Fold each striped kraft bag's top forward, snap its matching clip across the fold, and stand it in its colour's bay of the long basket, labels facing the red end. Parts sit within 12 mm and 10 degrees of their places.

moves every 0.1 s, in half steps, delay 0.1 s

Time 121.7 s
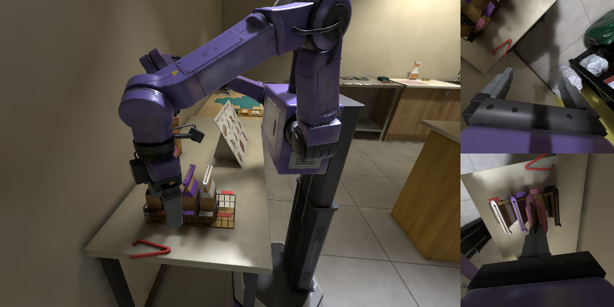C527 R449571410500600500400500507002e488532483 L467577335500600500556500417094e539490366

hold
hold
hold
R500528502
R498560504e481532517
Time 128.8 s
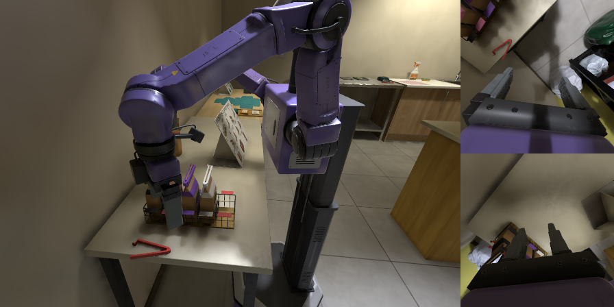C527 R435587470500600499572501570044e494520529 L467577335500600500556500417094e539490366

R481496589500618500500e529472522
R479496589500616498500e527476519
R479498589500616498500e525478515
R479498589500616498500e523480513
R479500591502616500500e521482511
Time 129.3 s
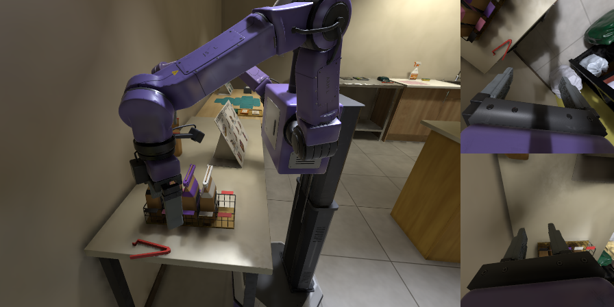C527 R430586489500600499599500489044e500515534 L467577335500600500556500417094e539490366

R479500593502616500500e519484509
R477500597502616500500e516488505
R477502601500618500500e512490503
R476506607500618500500e508496504
R474508614500616500500e502500504
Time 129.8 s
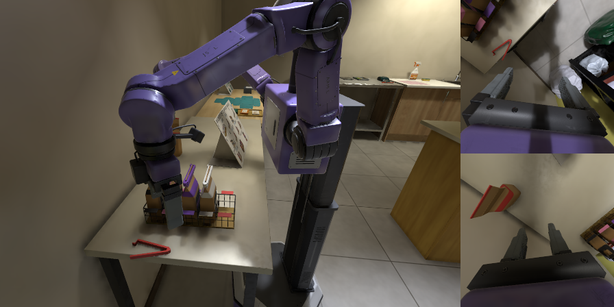C527 R425586510500600500555500417044e504512535 L467577335500600500556500417094e539490366

R470510622500612500500e494508504
R471512626500606500500e488516507
R476510609502586500500e486520507
R481508585502562500500e488518507
R489506549502534500500
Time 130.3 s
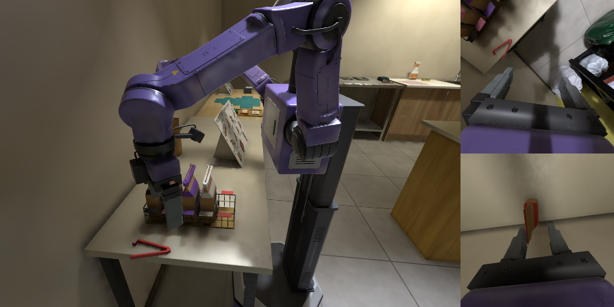C527 R420589535500600500487500401044e502515536 L467577336500600500556500417094e539490366

R495502522
hold
hold
hold
R500528500
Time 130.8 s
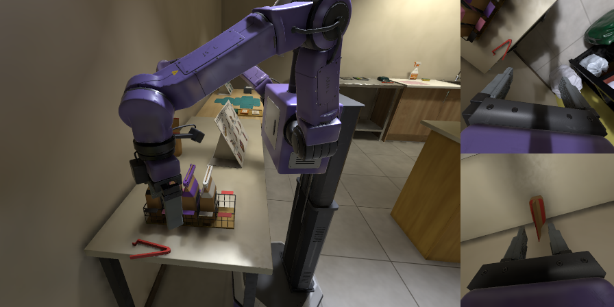C527 R419589537500600500480500402044e501516537 L467577335500600500556500417094e539490366

R500558498
R502580498
R500578498
R500568498
R500554500
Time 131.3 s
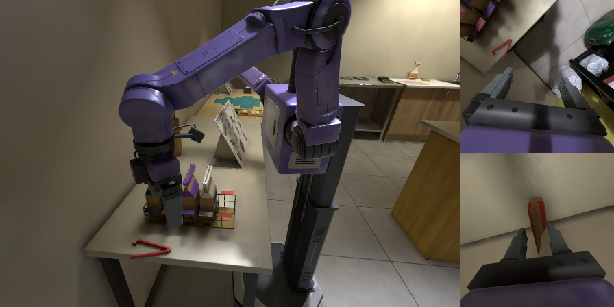C527 R419603537500600500480500402044e498520537 L467577336500600500556500417094e539490366

R502532500
hold
hold
R500500500
hold
R500500500498500500460
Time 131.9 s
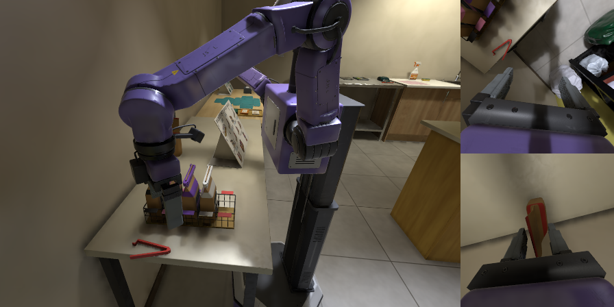C527 R419607537500600500480500402044e497521537 L467577335500600500556500417094e539490366

R500500500498500500460
R500500500500500500460
hold
hold
hold
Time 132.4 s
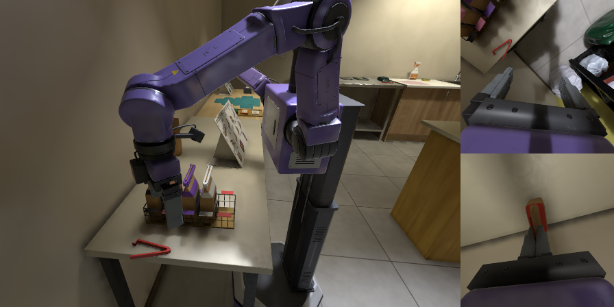C527 R419607537500600500480500402005e497521537 L467577335500600500556500417094e539490366

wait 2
R515484479
R534468456
R558452425
R575448404e555430487
R584456385
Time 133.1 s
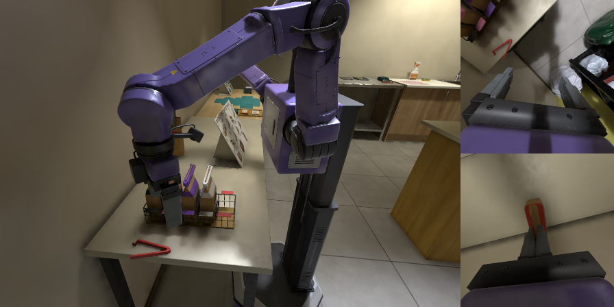C527 R427601527500600500480500402005e504512535 L467577336500600500556500417094e539490366

R585468373
R581480370
R579486366
R581492366e531458450
R587498367498498500500e529464448
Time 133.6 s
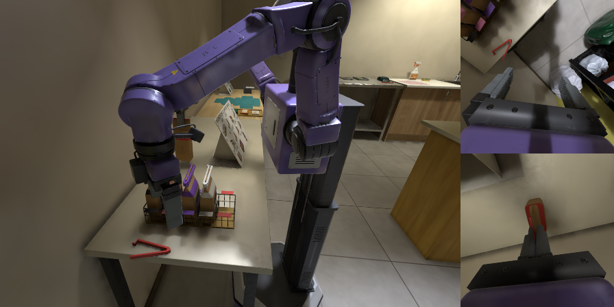C527 R444597500500600501480500402005e513500526 L467577336500600500556500417094e539490366

R593506371e529468448
R596514377
R596522383
R592530393
R578532414
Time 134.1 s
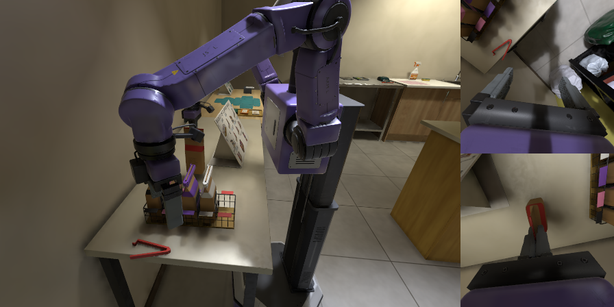C527 R464600474499600500481500402005e518494513 L467577336500600500556500417094e539490366

R559530437
R534528464
R517524485
R506516496
R500508500500500500539
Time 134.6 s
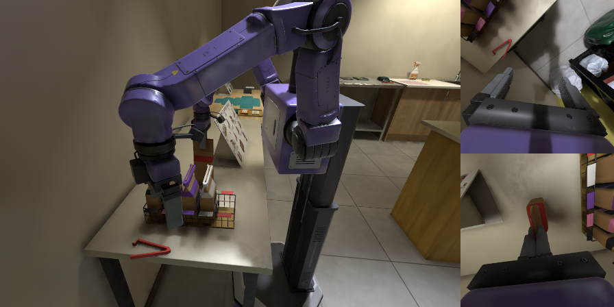C527 R472607466500600500481500402005e518494506 L467577335500600500556500417094e539490366

hold
hold
hold
R500496500
R500476500
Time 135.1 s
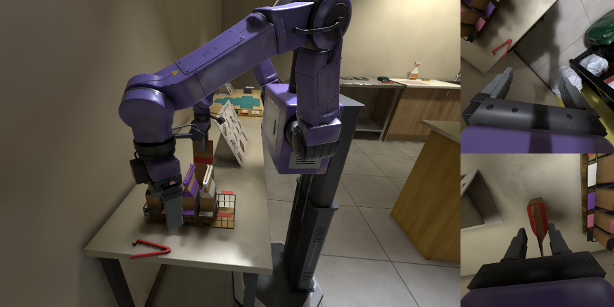C527 R472607466499600500481500402044e518494506 L467577335500600500556500417094e539490366

R500452500
R500428500e534484532
R502420500
R502426500
R502442500
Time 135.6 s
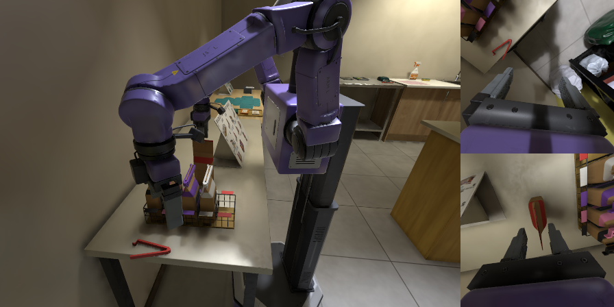C527 R472593466499600500481500402044e525491511 L468577335500600500556500417094e539490366

R500464500
hold
hold
hold
R484488533500510498500 L483526515500506500500
R465474566500522500500 L466554532500512500483
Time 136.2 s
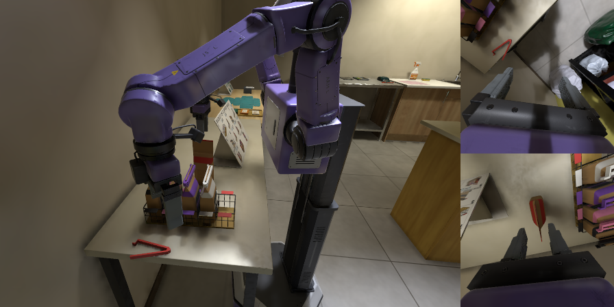C527 R472589466499600500481500402044e527490512 L467577335500600500555500417094e538490366

R446462605500542500500 L445586551500520500500
R435462626500560500500 L431602562500528500500
R437466642500574498500e512502531 L426610568500534500500
R444472647500582498500e509502528 L426614568500538502500
R456478653502582500500e509504526 L427616566500540502500
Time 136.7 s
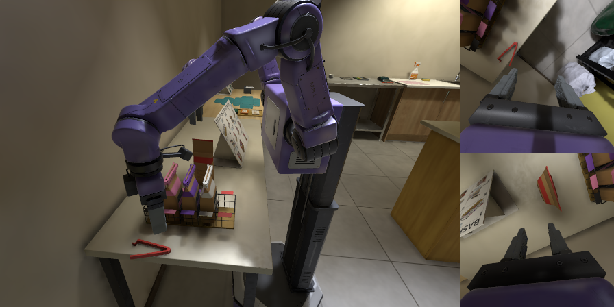C527 R460581489500600499446499416044e530490520 L455596347501600500540500408077e521498365

R468482654502576500500e507504526 L429614566500542502500
R481490641502556500500e506498500 L435602560500538502500
R491494625502536500500e503494480 L443588553500532502500
R496496614502522500500e501496480 L448578547500528502500
R504494620e500500496 L447584549500528502500
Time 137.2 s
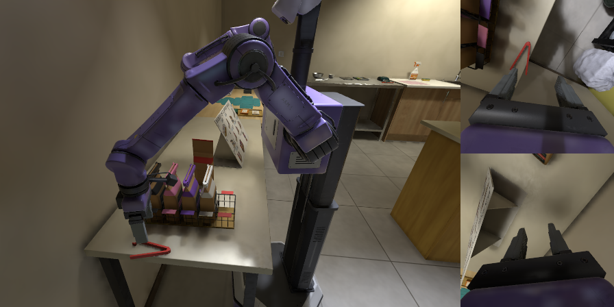C527 R455579519501600499415500447044e531490521 L441618359501600500513500401077e504512367

R513496631e501502512 L441592553500528502500
R519498623e503502512 L445586551500522502500
R519498599e502500508 L454568542500516502500
R515498559e500500502 L471540526
hold
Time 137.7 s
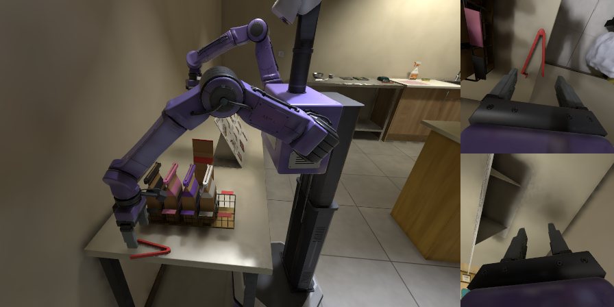C527 R457578544500600499413500450044e532490523 L430635369501600500496500400077e493527371

hold
hold
hold
hold
hold
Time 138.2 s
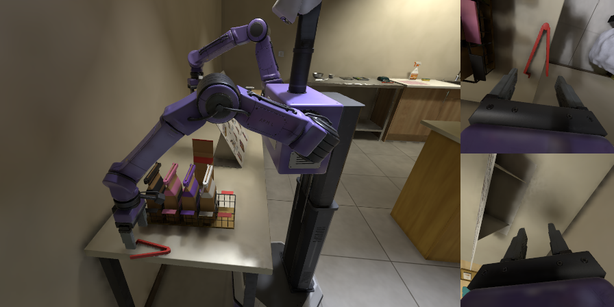C527 R458578545500600500413500450044e532490523 L429637370500600500496500400077e493527371

L490526501
L480550499
L476572499
L478572499500502500500
L486564501
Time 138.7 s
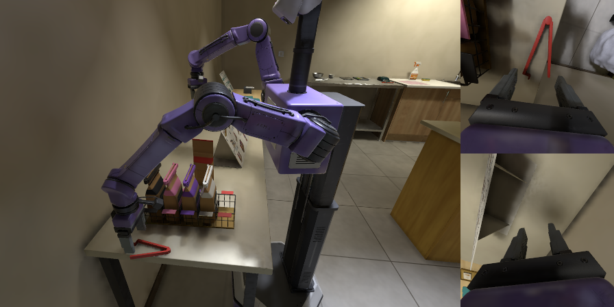C527 R458578545500600500413500450044e532490523 L426645370500600500496500400077e489537371

L494550500
L498530500
hold
hold
L500500500
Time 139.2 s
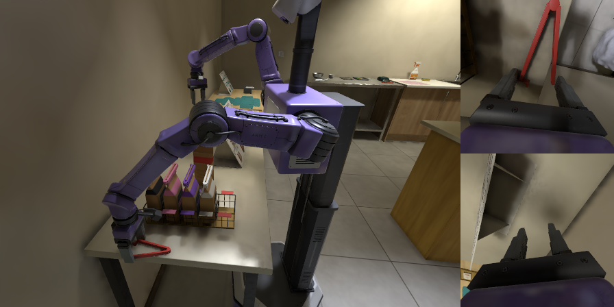C527 R458578545500600500413500450044e532490523 L424653370500600500495500400077e488543372

L500500500500500500461
hold
hold
hold
hold
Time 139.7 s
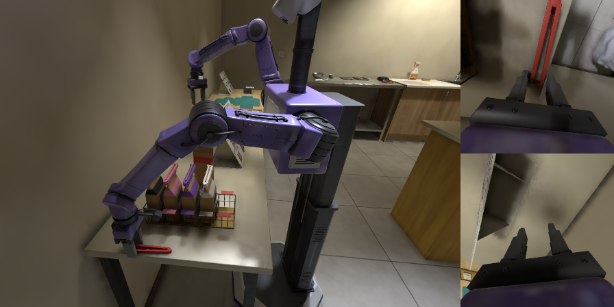C527 R458578545500600500413500450044e532490523 L424653370500600500495500400038e488543372

hold
hold
L502498500500500500497
hold
L500498500500500500497
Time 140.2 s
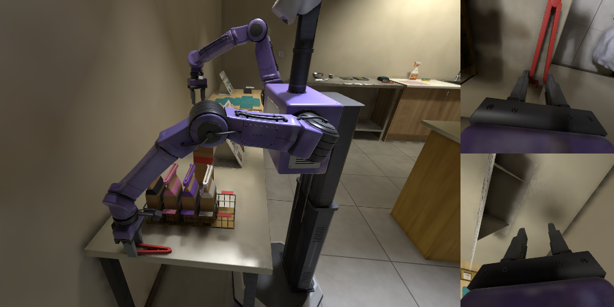C527 R458578545500600500413500450044e532490523 L424653370500600500495500400035e488543372

L500500500
L500500500500500500497
hold
L500500500500500500497
hold
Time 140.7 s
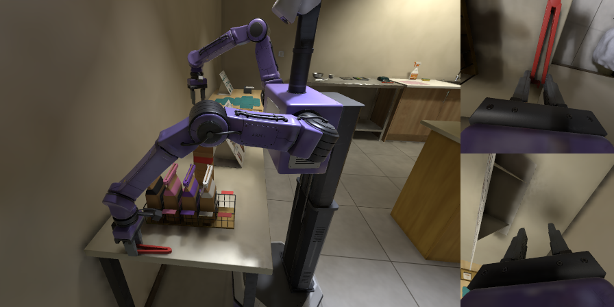C527 R458578545500600500413500450044e532490523 L424653370500600500495500400026e488543372

L500500500500500500497
hold
L500500500500500500497
hold
L500500500500500500497
